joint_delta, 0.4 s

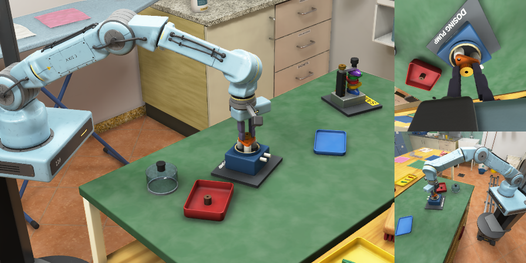R joints 3 57 5 54 -28 81 -159, 738 -15 110, 1 0 -100, 68 73 0, 21. Torso joints 561. Base. Camera 1046 -1432 920, -26 84 -48, 96 27 -5

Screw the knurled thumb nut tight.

R462493421514572492766479
